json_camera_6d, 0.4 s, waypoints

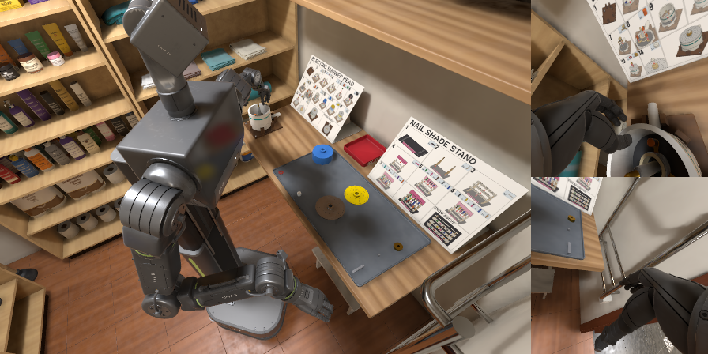R 127 351 723, 11 65 75, 96 14 -26, 81, tips 13 -10 103, 18 89 104, 3 90 105, -11 90 102, -24 88 86. L -1 -408 1402, 3 71 70, -50 62 -61, 21, tips 12 -22 104, 20 -55 105, 5 -56 105, -8 -34 54, -18 -33 48. Base. Camera 925, -11 -65 -75
{"right": {"position": [0.127, 0.351, 0.723], "rotation": [0.273, -0.748, 0.605, 0.955, 0.137, -0.262], "gripper": 0.081, "thumb": [0.013, -0.010, 0.103], "index": [0.018, 0.089, 0.104], "middle": [0.003, 0.090, 0.105], "ring": [-0.011, 0.090, 0.102], "little": [-0.024, 0.088, 0.086]}, "left": {"position": [-0.001, -0.408, 1.402], "rotation": [0.866, 0.330, -0.376, -0.499, 0.617, -0.608], "gripper": 0.021, "thumb": [0.012, -0.022, 0.104], "index": [0.020, -0.055, 0.105], "middle": [0.005, -0.056, 0.105], "ring": [-0.008, -0.034, 0.054], "little": [-0.018, -0.033, 0.048]}, "base": [0.000, 0.000, 0.000]}

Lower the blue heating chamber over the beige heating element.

{"right": {"position": [0.126, 0.352, 0.723], "rotation": [0.273, -0.749, 0.604, 0.955, 0.138, -0.261], "gripper": 0.081, "thumb": [0.013, -0.010, 0.103], "index": [0.018, 0.089, 0.104], "middle": [0.003, 0.090, 0.105], "ring": [-0.011, 0.090, 0.102], "little": [-0.024, 0.088, 0.086]}, "left": {"position": [0.082, -0.352, 1.296], "rotation": [0.603, 0.570, -0.558, -0.796, 0.469, -0.382], "gripper": 0.037, "thumb": [0.012, -0.014, 0.104], "index": [0.020, -0.064, 0.105], "middle": [0.005, -0.065, 0.105], "ring": [-0.009, -0.034, 0.055], "little": [-0.018, -0.033, 0.050]}, "base": [0.000, 0.000, 0.000]}
